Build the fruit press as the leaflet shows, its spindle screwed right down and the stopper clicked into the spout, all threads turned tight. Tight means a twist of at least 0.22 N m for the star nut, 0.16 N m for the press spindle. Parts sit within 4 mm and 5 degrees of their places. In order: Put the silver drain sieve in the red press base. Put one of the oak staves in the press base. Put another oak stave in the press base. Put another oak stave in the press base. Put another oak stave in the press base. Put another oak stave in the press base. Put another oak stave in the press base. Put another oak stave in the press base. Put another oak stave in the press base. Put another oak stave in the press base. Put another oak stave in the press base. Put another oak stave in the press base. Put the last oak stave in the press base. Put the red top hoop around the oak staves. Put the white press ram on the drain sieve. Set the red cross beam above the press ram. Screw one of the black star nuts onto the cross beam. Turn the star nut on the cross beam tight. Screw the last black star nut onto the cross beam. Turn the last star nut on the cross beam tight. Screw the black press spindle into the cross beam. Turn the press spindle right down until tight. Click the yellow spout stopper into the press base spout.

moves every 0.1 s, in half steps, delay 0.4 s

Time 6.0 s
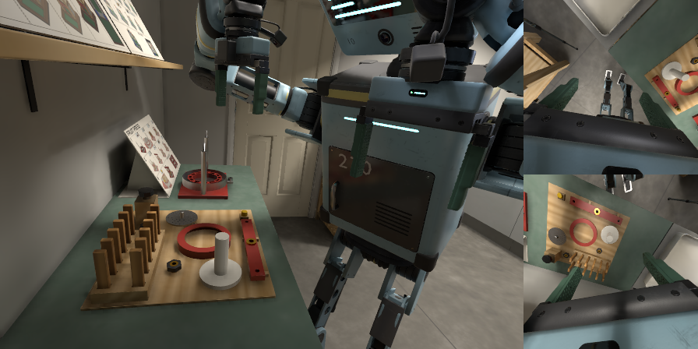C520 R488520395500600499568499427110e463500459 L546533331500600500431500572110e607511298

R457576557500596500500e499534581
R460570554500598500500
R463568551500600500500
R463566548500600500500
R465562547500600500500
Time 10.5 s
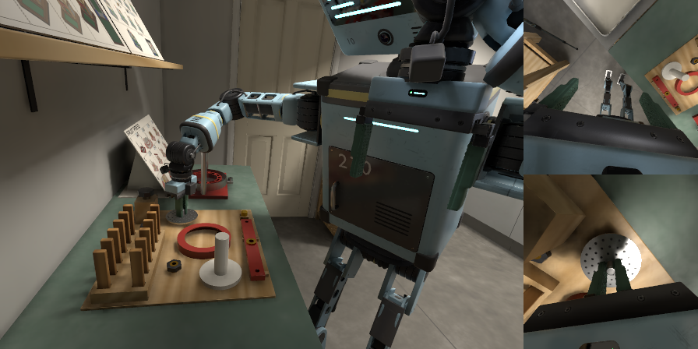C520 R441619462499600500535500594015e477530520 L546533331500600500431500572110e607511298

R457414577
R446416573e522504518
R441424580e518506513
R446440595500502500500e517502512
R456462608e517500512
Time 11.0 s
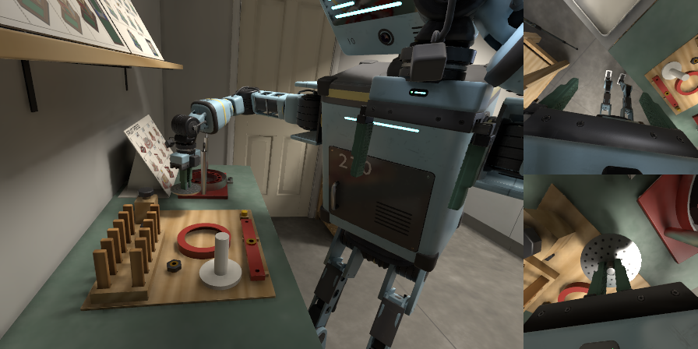C520 R440599479499600500535500594015e489527533 L546533331500600500431500572110e608511298

R466486618e517502512
R478506620e522504515
R494522619
R520542611500502500500
R544554599e556508530
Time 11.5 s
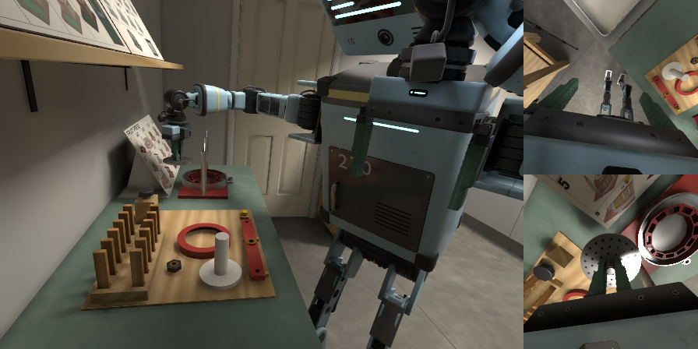C520 R426584505500600500536500593015e495527537 L546533331500600500431500572110e607511298

R561560580e566512532
R570560560e569508529
R570548533e560506523
R558534509
R534536501
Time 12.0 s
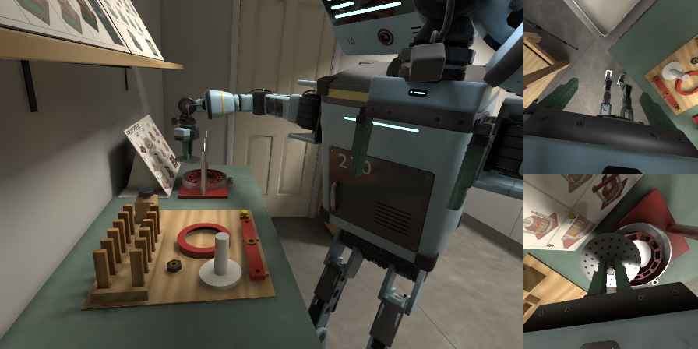C520 R429592532501600500536500593015e505528543 L546533331500600500431500572110e608511298

R513540502
R501526499
hold
hold
hold
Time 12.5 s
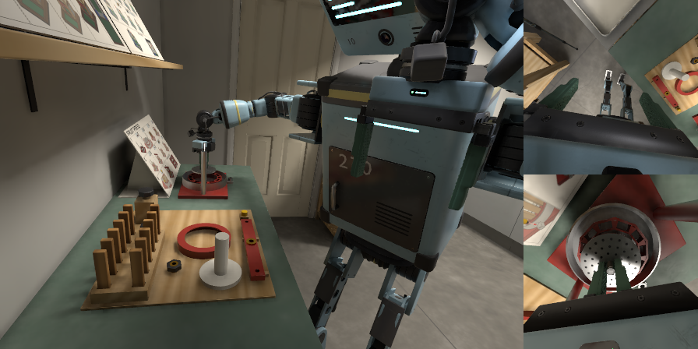C520 R445606541500600500536500593015e519530548 L546533331500600500431500572110e607511298

hold
R503516503501500501500
R507532504503500503500e507510502
R506534503
R501530501
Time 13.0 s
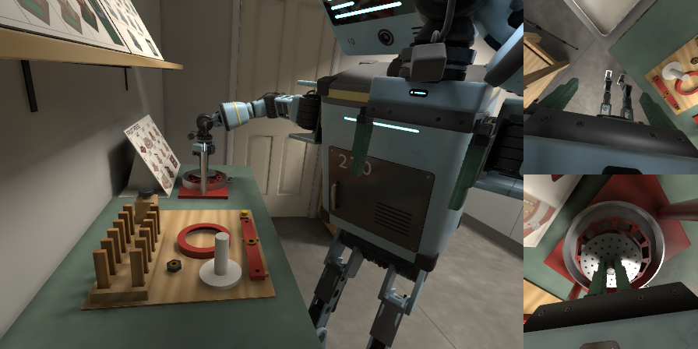C520 R445608541500600500536500593015e518530548 L546533331500600500431500572110e607511298

R500530500
R500526500
R500514500
R500504500
hold
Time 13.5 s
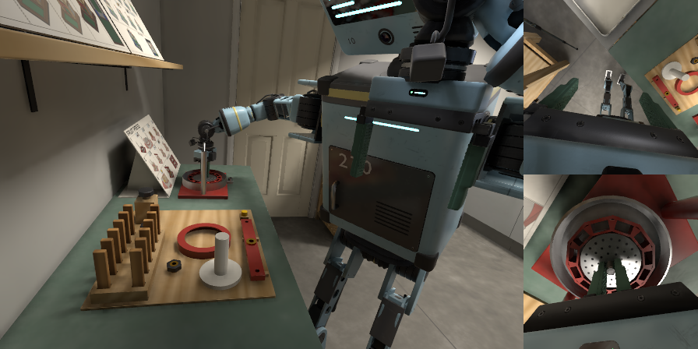C520 R446616541499600501536499593015e518532548 L546533331500600500431500572110e608510298

hold
R500506500500500500527
hold
hold
hold
hold
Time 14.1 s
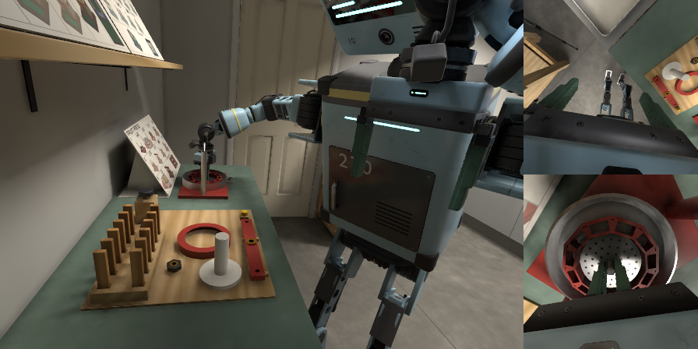C520 R446618541499600501536499593015e516533548 L546533331500600500431500572110e608510298

hold
R504492507
R504468507e515498505
R487450495499494501500
R467446482499482501500
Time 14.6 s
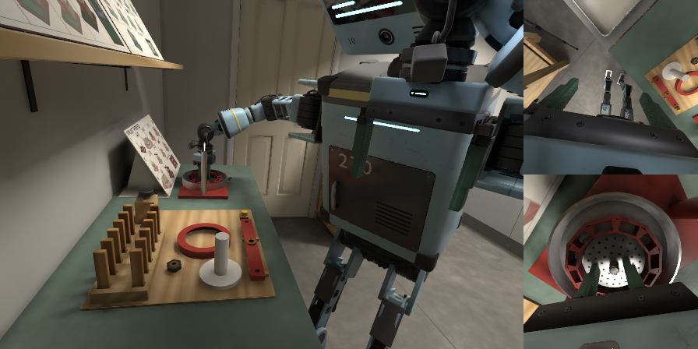C520 R446618540499600501536499593041e516533547 L546533330500600500431500572110e608510298

R447452459500470500500
R433464429501458499500e436494476
R436470403500448500500e427498470
R454474387500440500500e439496470
R475476378500436500500e448494472
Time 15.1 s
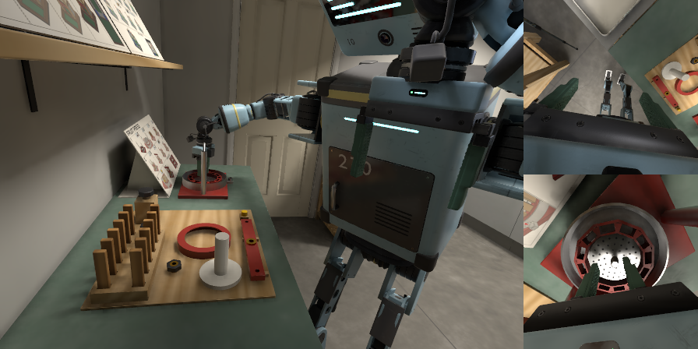C520 R443609540498600501531500595042e516531548 L546533331500600500431500572110e607511298

R488474377501434501500e455494473
R498474381500434500500e457494472
R503476384500436500500
R506474387500436500500
R507474386500434500500
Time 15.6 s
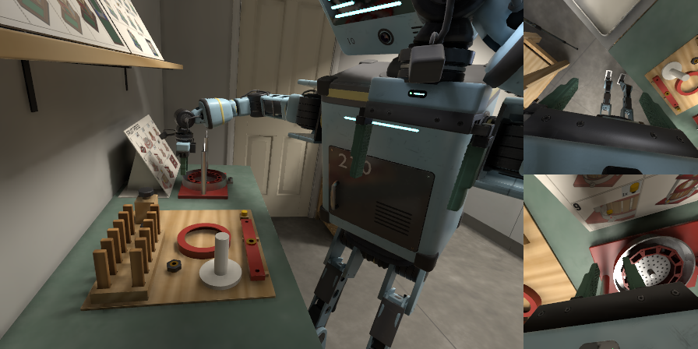C520 R429601513499600500481499598042e499530540 L546534331501600500431500572110e607511298

R507474386500434500500
R507474383500434500500
R506472379500434500500
R506472376500436500500
R508472374500440500500e443482419
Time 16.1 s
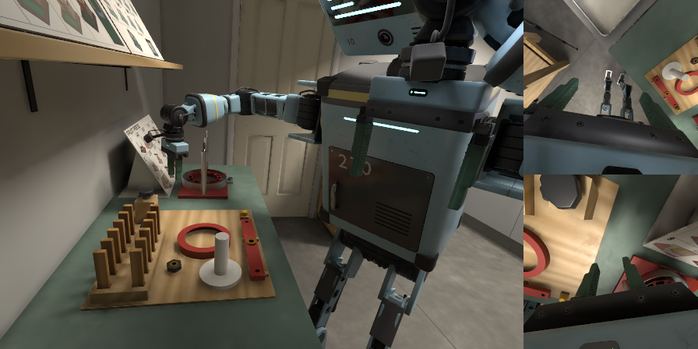C520 R429595484499600500431499573042e487528531 L546533331500600500431500572110e607511298

R508472374500444500500e446478411
R506476387500452500500e456482415
R505494410500464500500e467490427
R502512441500478500500
R501532475500490500500
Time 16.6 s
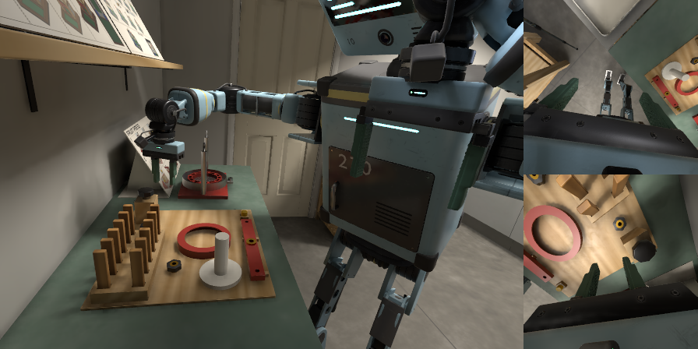C520 R431588451499600500402499519042e471525513 L546533331500600500431500572110e607511298

R500534494499496499500
R500518500
R500502500499500501500
hold
hold
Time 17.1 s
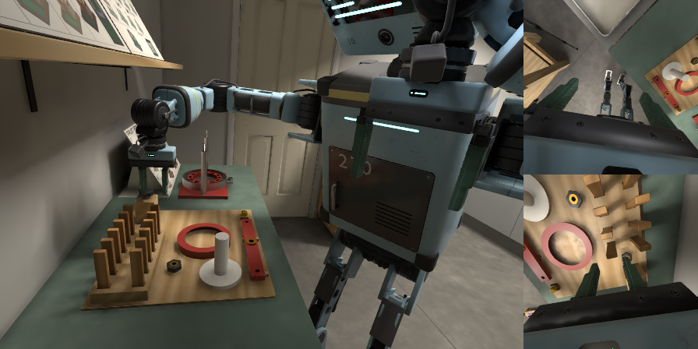C520 R432586426499600501401499484042e463523496 L546533330500600500431500572110e607511298

R497524500
R494548500
R494556500
R499546499
R500528500
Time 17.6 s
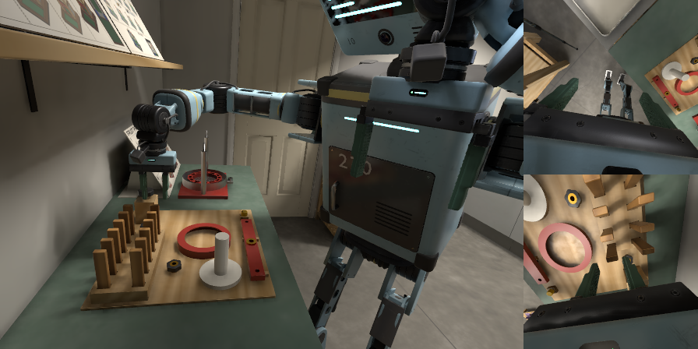C520 R432589426499600500401499483042e463523496 L546533331500600500431500572110e607511298

hold
hold
hold
R500500500500500500460
R500500500501500499460
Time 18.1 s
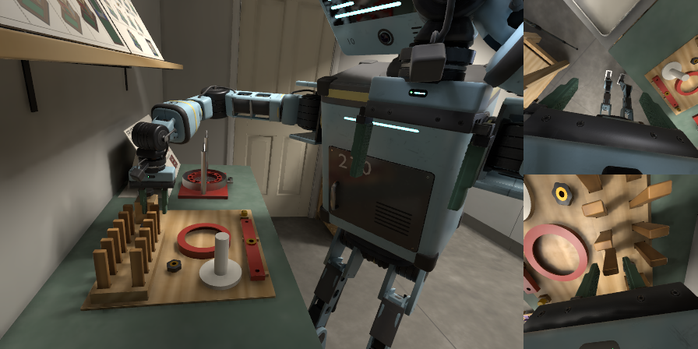C520 R431601426499600500401499483042e463527494 L546533331500600500431500572110e607511298

R500500500501500499462
hold
hold
hold
R501480499
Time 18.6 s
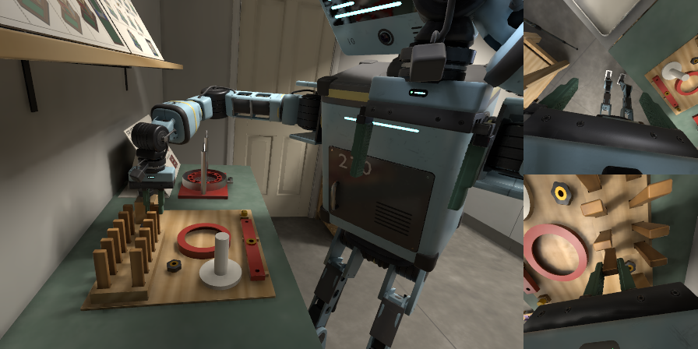C520 R431601426500600501401500483023e463527494 L546533331500600500431500572110e607511298

R501444499
R500428514
R500442538
R501462571
R500478605
R501484626500502500500
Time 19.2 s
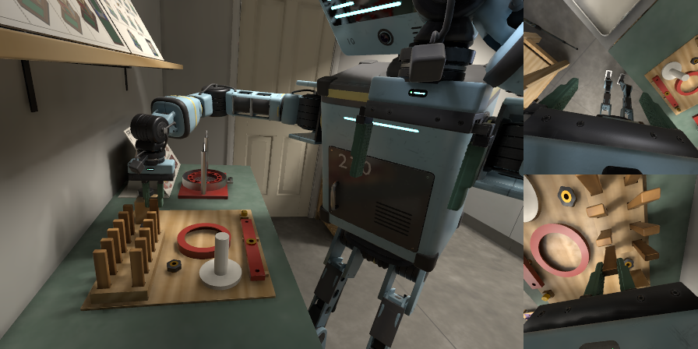C520 R431593426499600500401499483023e463526495 L546533331500600500431500572110e607511298

R501486632
R501486632
R502486630
R502486630
R503486632e569518561
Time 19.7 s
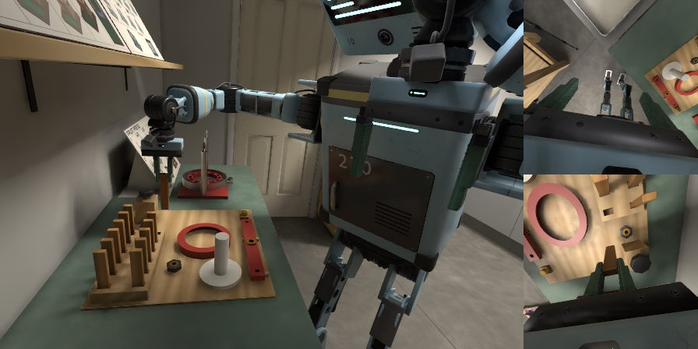C520 R431585452499600500401499484023e472525514 L546533331500600500431500572110e607511298

R506488632e569524553
R508490630500502500500
R511490630
R515492632e561512533
R518494632e560510529
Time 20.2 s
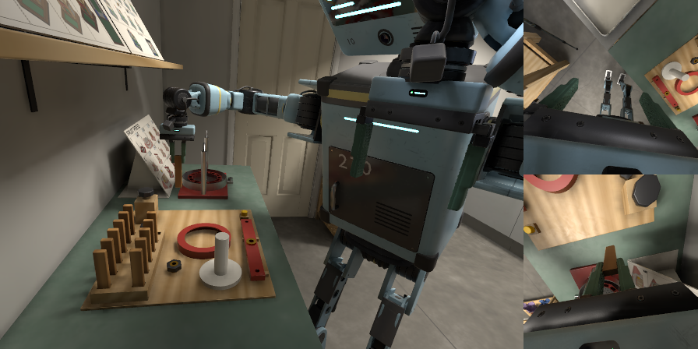C520 R432581484500600500401500484023e491528534 L546533331500600500431500572110e607511298

R520498629e555510523
R525500628e548506518
R528500628501502501500e545506515
R526504618e536500512
R523512597e524500508
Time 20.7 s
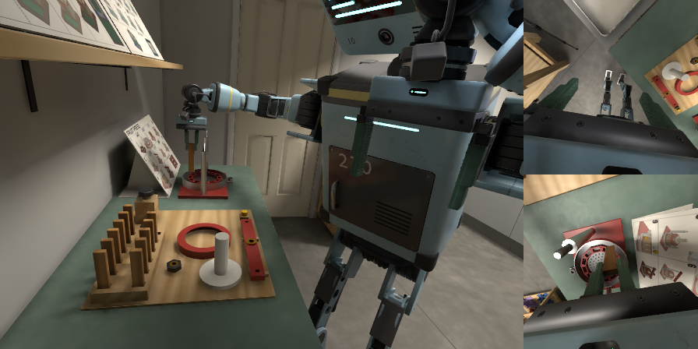C520 R436578521500600500401500485023e509532545 L546533331500600500431500572110e608510298

R514524564e513500505
R506540530e507508502
R500536508e503508500
Re500504500
hold
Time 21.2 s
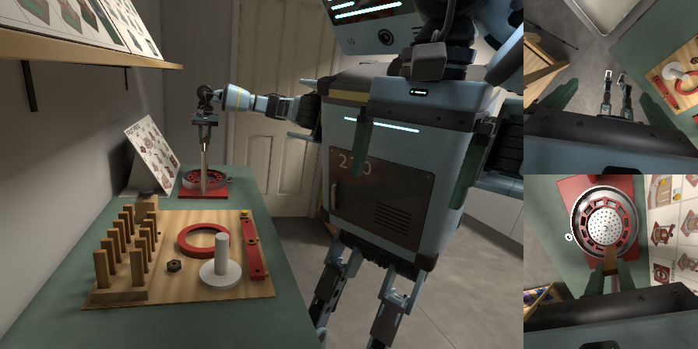C520 R443579553499600500401499485023e520533549 L546533331500600500431500572110e607511298

R500500497
hold
hold
Re500472503
Re500456503
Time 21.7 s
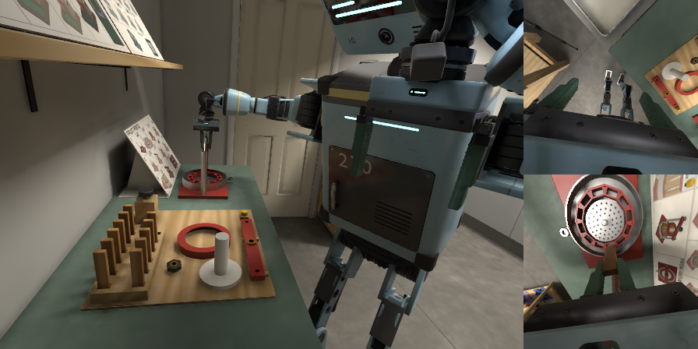C520 R444586557500600501401500485023e521534549 L546533331500600500431500572110e608510298

Re499458501
R500500500e497460500
Re497458500
Re494460497
Re493460496
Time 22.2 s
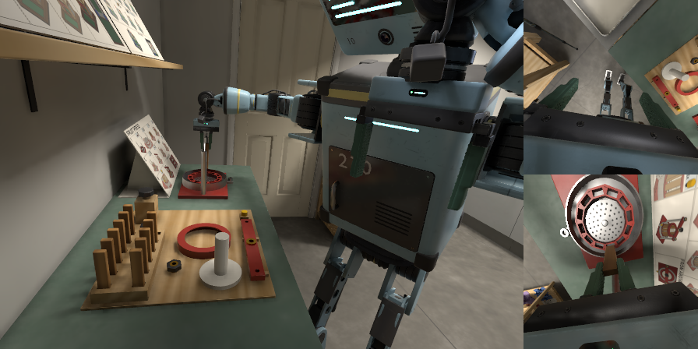C520 R444586557500600501401500485023e521529549 L546534331500600500431500572110e608510298

Re492462494
Re492462494
Re490462493
R500500500e489462491
Re489470491
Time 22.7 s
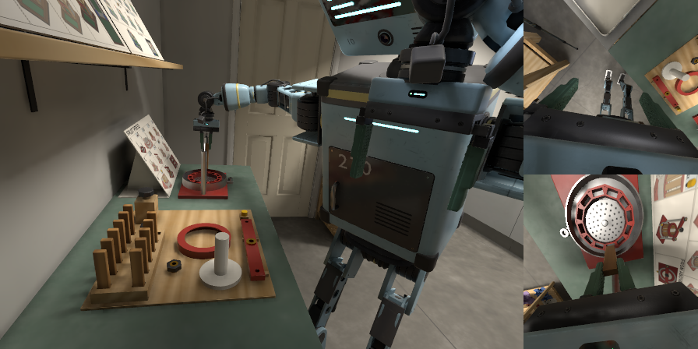C520 R444586557499600501401500485023e520518548 L546533331500600500431500572110e607511298

hold
hold
R500500500
hold
hold
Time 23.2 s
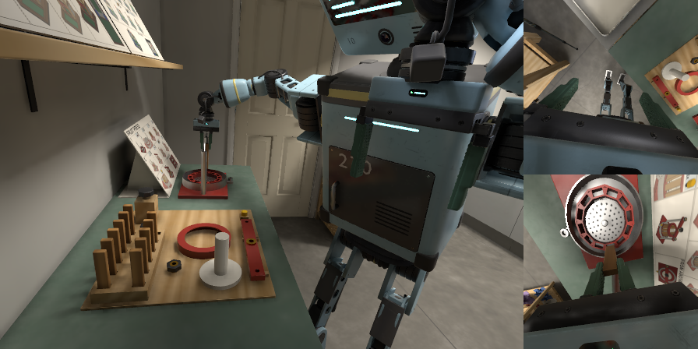C520 R444586557499600501401500485023e517509546 L546533331500600500431500572110e608510298

R500518503500502497500
R500536503
R499540501
R500532500
R501530501
R501526501
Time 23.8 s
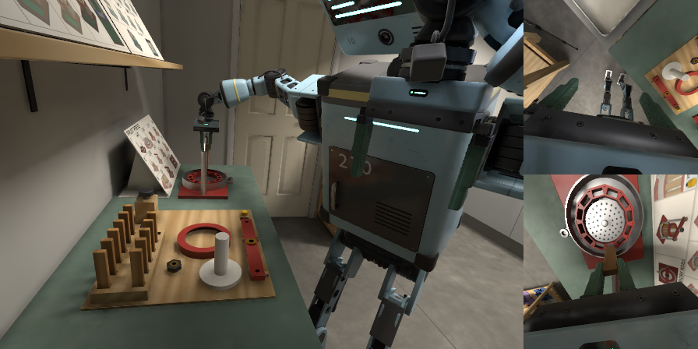C520 R444587557500600501401500486023e516509546 L546533331500600500431500572110e608510298

R500516500
hold
hold
hold
R500508500501500499519
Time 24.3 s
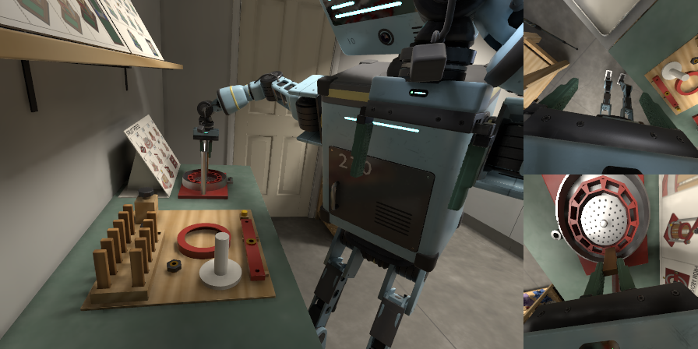C520 R444596558500600501401500486023e514512546 L546533331500600500431500572110e608511298

hold
R500504500500500500500
hold
R501482501
R500456500
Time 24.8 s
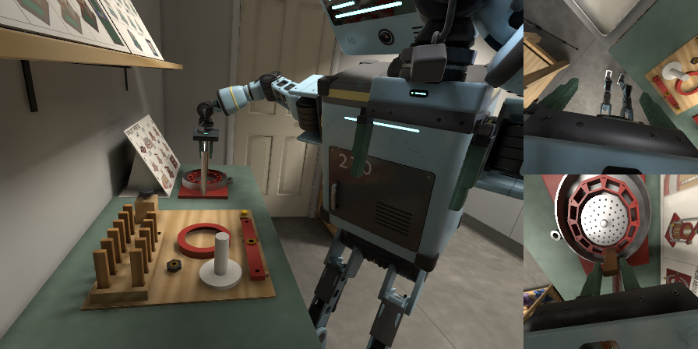C520 R444597558501600502401501486038e513512546 L546533331500600500431500572110e608511298

R497436489500508500500
R494428470499524499500e513478499
R487438443499540499500
R479462407501554499500
R473484385501564499500
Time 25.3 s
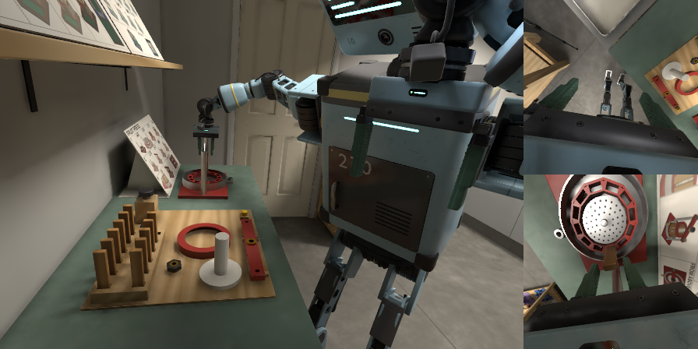C520 R444591557500600501401501487042e514510546 L546533331500600500431500572110e608511298

R472496375499570499500e462496483
R475498378499576499500e459504483
R479500382500578500500e455508482
R486502386500578500500
R489502389499578499500
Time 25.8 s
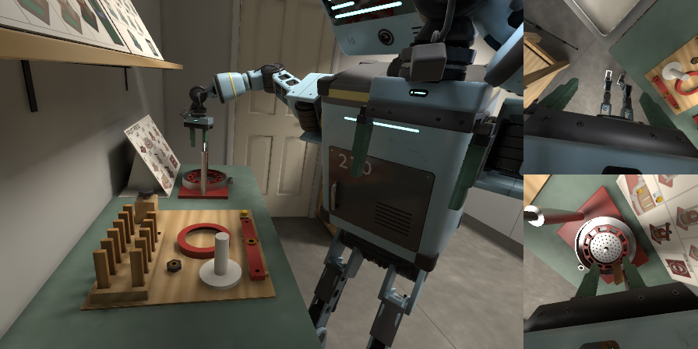C520 R439580538501600502404500526042e513503543 L546533331500600500431500572110e607511298

R490502391499578499500
R493502391500578500500
R496502394501578499500
R496502394501578499500
R497502392500578500500
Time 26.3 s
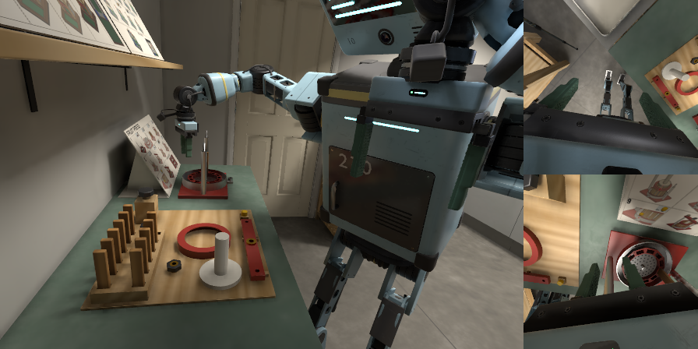C520 R434580503501600500451501587042e501506538 L546533331500600500431500572110e608510298

R497502392500578500500
R499502391500578500500
R500504387501578501500
R502504383503576500500e440578416
R501502378501576499500
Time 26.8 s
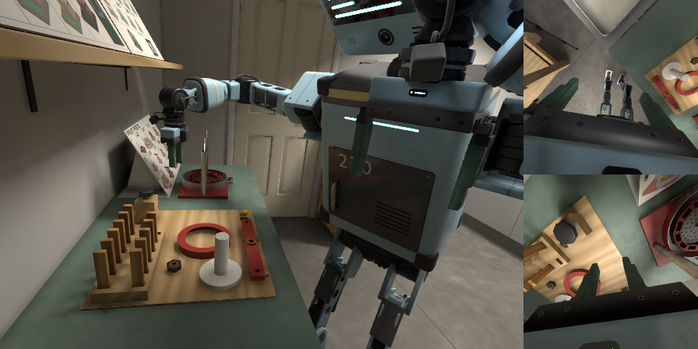C520 R432581476501600500515500599042e487516530 L546533331500600500431500572110e608510298

R499500374500574500500
R501504373500570500500
R500508384500560500500
R501516405500546500500
R500526439500530500500
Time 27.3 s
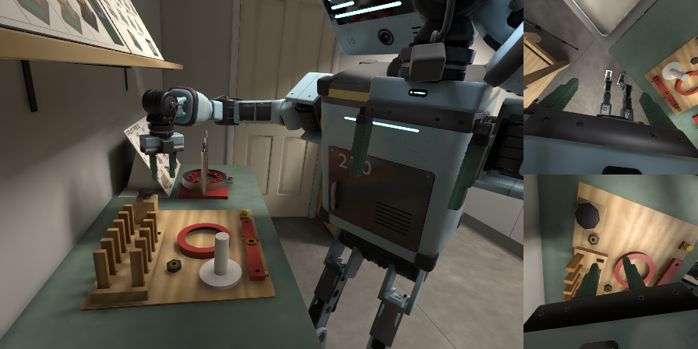C520 R432582441501600500581499558042e471537510 L546533331500600500431500572110e607510298

R502540473500516500500
R500536494
R500518500
hold
hold
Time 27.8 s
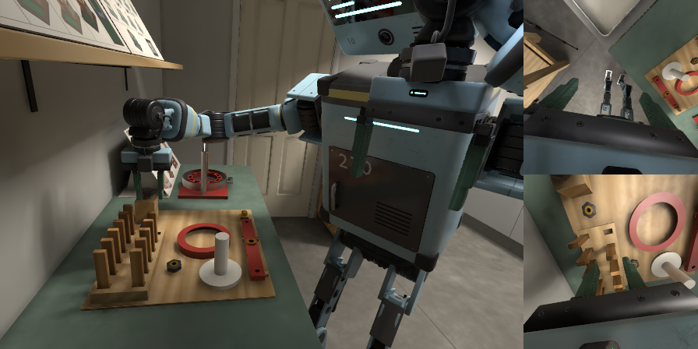C520 R433586416501600501598499518042e463548485 L546533330500600500431500572110e608510298

R501522499501500501500
R503546497501500504500
R503554497
R501544499
R500526500
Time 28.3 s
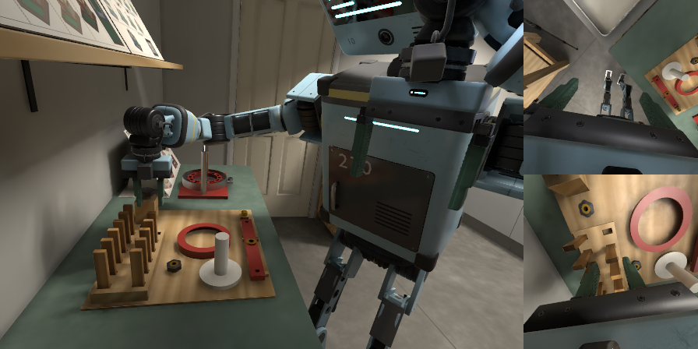C520 R433590416501600500599499517042e464549484 L546533331500600500431500572110e608510298

hold
hold
R500500500
R500500500500500500460
R500500500500500500460
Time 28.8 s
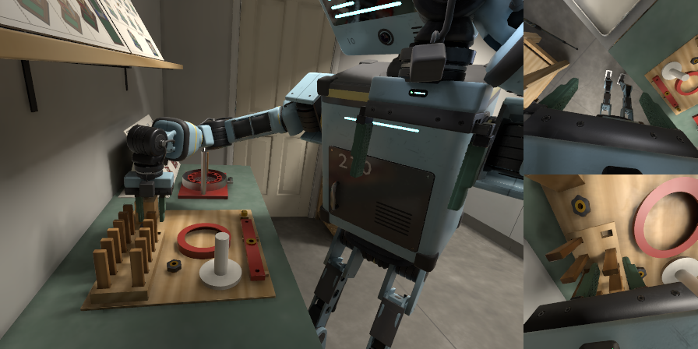C520 R433601416499600501599501517042e465553485 L546533331500600500431500572110e608511298

R500500500500500500465
hold
R500494500
R500464500
R498432504
R496432525
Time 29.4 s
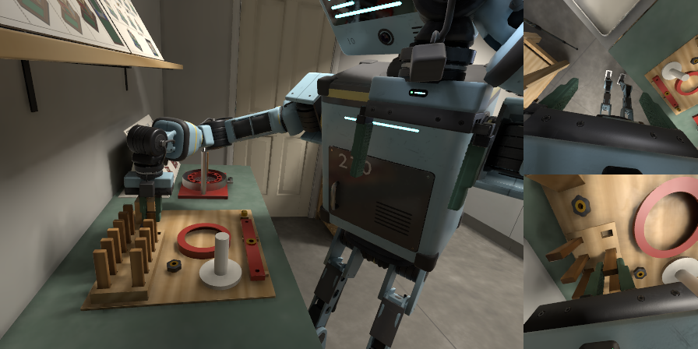C520 R433601416499600501599501517023e465553485 L546533331500600500431500572110e608511298

R496454554
R492472590
R488484619
R486486631500502497500
R486486634
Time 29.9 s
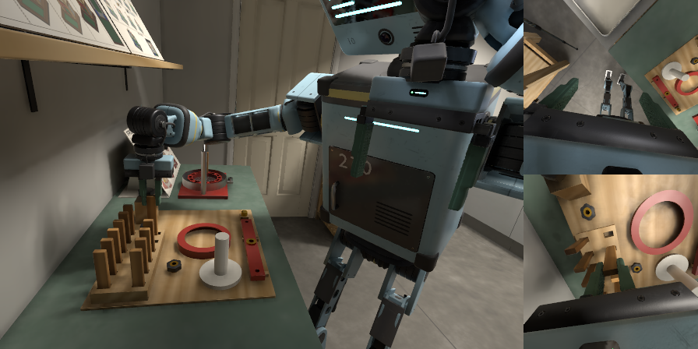C520 R433589419499600501599501517023e464549486 L546533330500600500431500572110e608510298

R486486631
R486486631
R486488634
R486488634499502499500e558418558
R491486633
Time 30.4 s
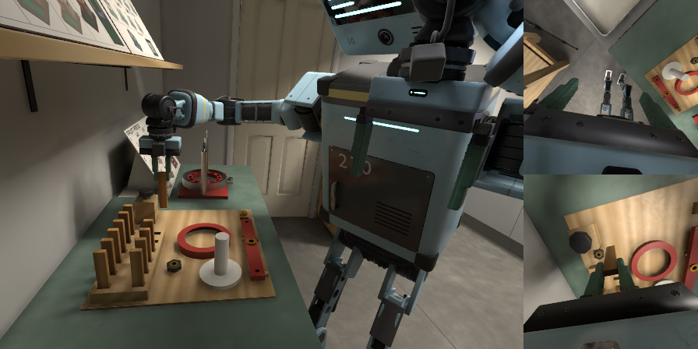C520 R429584453500600501599500516023e472537512 L546533331500600500431500572110e608511298

R496486633500502500500
R513488631
R533492625e567444533
R562494612e581446533
R584498597500502500500e590448531
